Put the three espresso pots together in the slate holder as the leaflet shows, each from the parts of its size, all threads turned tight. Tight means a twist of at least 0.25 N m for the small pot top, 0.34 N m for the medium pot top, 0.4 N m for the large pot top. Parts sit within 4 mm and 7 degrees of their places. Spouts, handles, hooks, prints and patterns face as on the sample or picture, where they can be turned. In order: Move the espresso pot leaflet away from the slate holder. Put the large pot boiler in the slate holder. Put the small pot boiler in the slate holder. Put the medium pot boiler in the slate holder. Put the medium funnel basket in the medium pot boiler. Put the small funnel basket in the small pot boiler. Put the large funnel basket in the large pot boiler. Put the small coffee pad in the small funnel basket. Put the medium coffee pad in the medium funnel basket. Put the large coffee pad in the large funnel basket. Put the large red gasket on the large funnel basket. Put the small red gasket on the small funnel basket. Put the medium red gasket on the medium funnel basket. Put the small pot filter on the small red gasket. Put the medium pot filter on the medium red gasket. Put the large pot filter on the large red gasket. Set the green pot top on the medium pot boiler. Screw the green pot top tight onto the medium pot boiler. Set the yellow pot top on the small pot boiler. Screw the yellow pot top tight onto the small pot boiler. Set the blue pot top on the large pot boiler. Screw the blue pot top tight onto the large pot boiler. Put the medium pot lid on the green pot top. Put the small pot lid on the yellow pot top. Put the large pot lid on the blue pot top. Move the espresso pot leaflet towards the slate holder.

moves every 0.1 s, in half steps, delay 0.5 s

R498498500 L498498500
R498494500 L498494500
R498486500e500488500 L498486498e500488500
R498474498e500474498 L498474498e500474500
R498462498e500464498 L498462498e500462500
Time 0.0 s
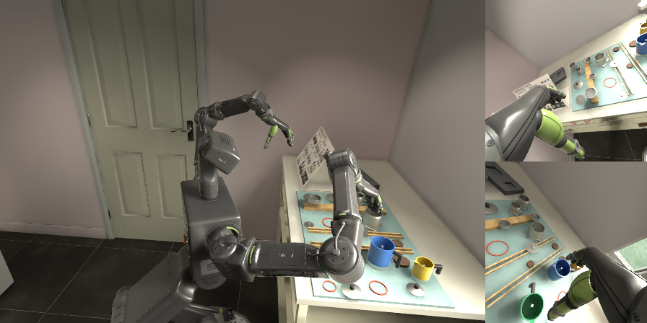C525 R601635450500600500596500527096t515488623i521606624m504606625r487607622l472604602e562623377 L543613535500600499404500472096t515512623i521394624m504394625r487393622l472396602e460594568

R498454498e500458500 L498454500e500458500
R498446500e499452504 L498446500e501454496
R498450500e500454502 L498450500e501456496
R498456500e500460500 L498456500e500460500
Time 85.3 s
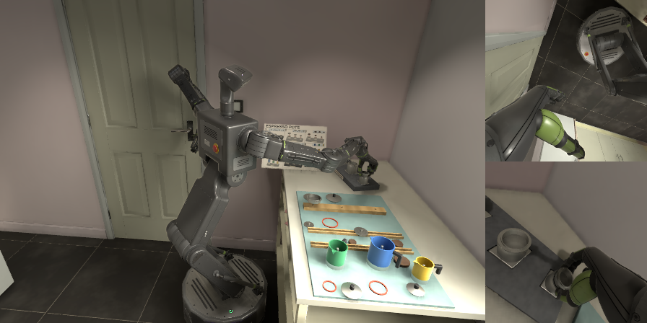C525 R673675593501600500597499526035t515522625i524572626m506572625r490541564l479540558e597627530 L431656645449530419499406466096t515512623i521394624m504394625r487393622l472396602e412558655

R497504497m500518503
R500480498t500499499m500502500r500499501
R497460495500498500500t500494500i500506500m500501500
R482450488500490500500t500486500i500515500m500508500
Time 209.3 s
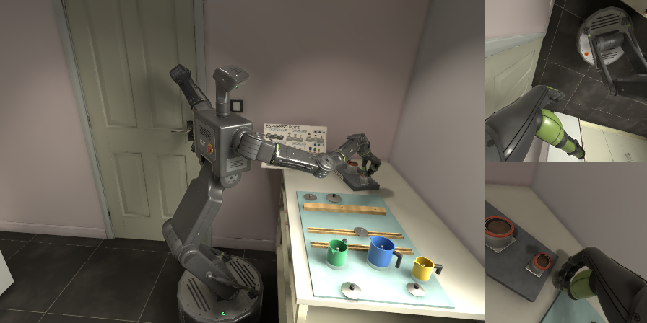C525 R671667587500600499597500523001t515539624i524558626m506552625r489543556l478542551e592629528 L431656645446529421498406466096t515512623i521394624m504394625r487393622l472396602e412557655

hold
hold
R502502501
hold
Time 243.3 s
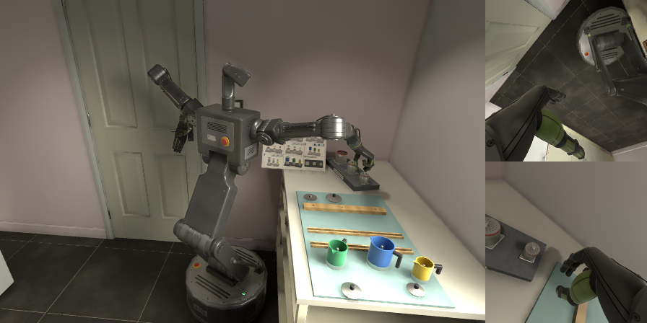C525 R653654573500600500600500503026t515526625i524567625m507567626r490540566l478540559e589583510 L407656644479530407510406468096t515512623i521394624m504394625r487393622l472396602e386557649

R461470552500462500500
R461470552500462500500
R461468552500464500500
R461470552500464502500
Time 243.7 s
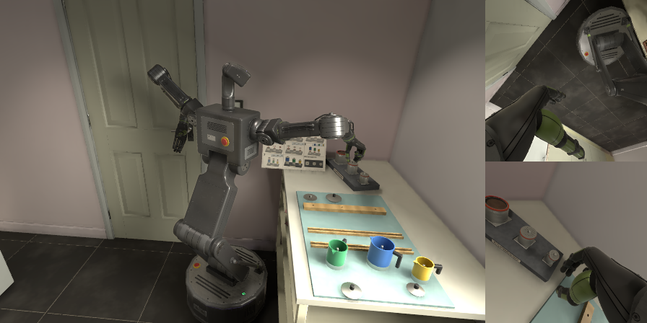C525 R644648584500600500595500531026t515526625i524567625m507567626r490540566l478540559e588582509 L407656644479530407510406468096t515512623i521394624m504394625r487393622l472396602e386557649

R463470551502462500500
R463470551502462500500
R463470551500464500500
R467472547500468500500
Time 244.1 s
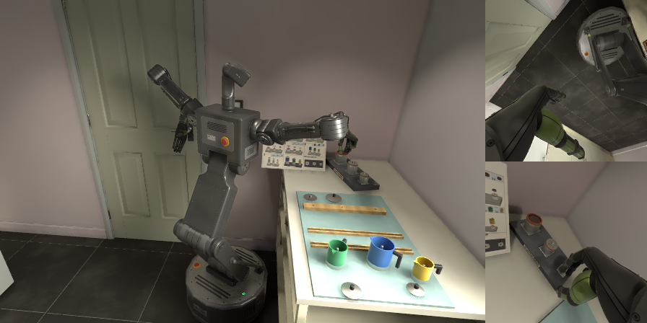C525 R636641596501600500582499557026t515526625i524567625m507567626r490540566l478540559e590585511 L407656644479530407510406468096t515512623i521394624m504394625r487393622l472396602e386557649

R477478534500476500500
R486486521500484500500
R493492511500492500500
R496496504
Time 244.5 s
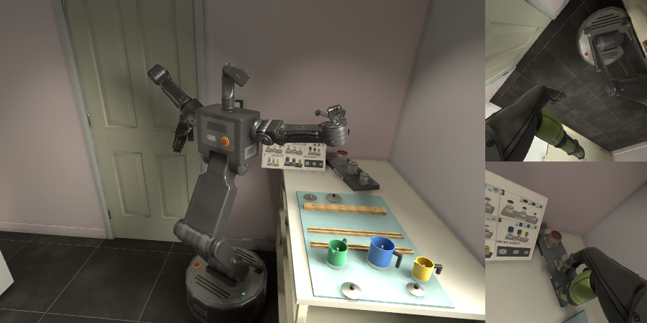C525 R627634607500600500563500578026t515526625i524567625m507567626r490540566l478540559e597595515 L407656644479530407510406468096t515512623i521394624m504394625r487393622l472396602e386557649

hold
hold
hold
hold
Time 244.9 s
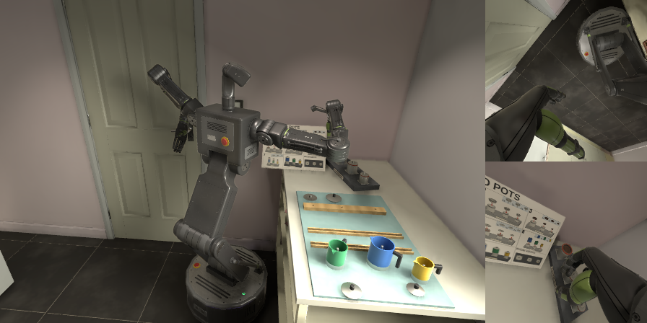C525 R623630614500600500549500587026t515526625i524567625m507567626r490540566l478540559e603613524 L407656644479530407510406468096t515512623i521394624m504394625r487393622l472396602e386557649

R500500500
R500500498
R500500498
hold
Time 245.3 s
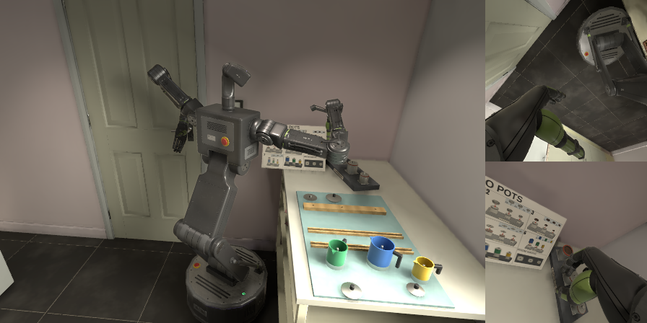C525 R622630614500600500549500587026t515526625i524567625m507567626r490540566l478540559e603613524 L407656644479530407510406468096t515512623i521394624m504394625r487393622l472396602e386557649

hold
hold
R502500502
R507504509502498502500
R515510515502496504500e507512515
